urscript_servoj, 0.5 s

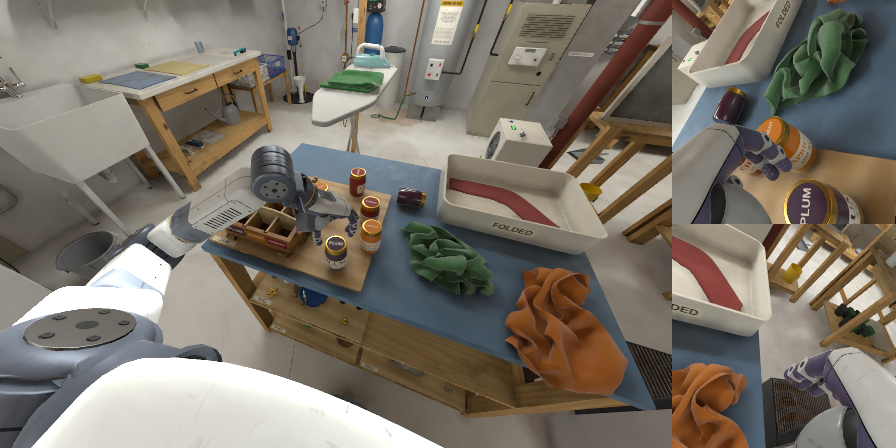R joints 100 83 -79 126 -112 93 -113, 460 -397 242, 0 0 -100, 88 -48 0, 96, tips 15 -12 123, 21 106 124, 4 106 125, -13 107 122, -28 104 102. L joints 40 49 -32 132 64 -85 16, 441 154 130, 0 1 -100, -71 70 0, 63, tips 15 -8 124, 23 -85 125, 7 -86 125, -10 -41 66, -21 -39 60. Torso joints 632. Camera 124 28 543, 63 24 -74, 36 -93 0
servoj([1.7423, 1.4547, -1.3846, 2.1935, -1.9521, 1.6152, -1.9746]) # right
rq_move(0) # right
set_thumb([0.015, -0.012, 0.123]) # right
set_index([0.021, 0.106, 0.124]) # right
set_middle([0.004, 0.106, 0.125]) # right
set_ring([-0.013, 0.107, 0.122]) # right
set_little([-0.028, 0.104, 0.102]) # right
servoj([0.6998, 0.8600, -0.5648, 2.3023, 1.1208, -1.4862, 0.2712]) # left
rq_move(88) # left
set_thumb([0.015, -0.008, 0.124]) # left
set_index([0.023, -0.085, 0.125]) # left
set_middle([0.007, -0.086, 0.125]) # left
set_ring([-0.010, -0.041, 0.066]) # left
set_little([-0.021, -0.039, 0.060]) # left
set_torso([0.632])

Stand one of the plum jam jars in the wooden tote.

servoj([1.7420, 1.4556, -1.3847, 2.1932, -1.9517, 1.6136, -1.9751]) # right
servoj([0.7045, 0.8459, -0.5766, 2.3059, 1.1078, -1.4929, 0.2862]) # left
set_thumb([0.015, -0.008, 0.125]) # left
set_ring([-0.010, -0.040, 0.066]) # left
set_little([-0.021, -0.039, 0.059]) # left
